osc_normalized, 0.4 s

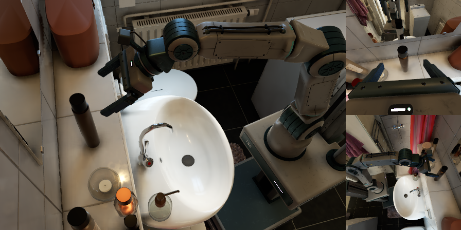R 666 -170 1453, 76 -21 -62, -27 -96 0, 110. Camera 741 287 2040, -27 -47 -84, -90 44 4

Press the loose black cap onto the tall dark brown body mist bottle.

[-0.280, 0.075, 0.063, 0.000, 0.000, 0.000, -1.00]
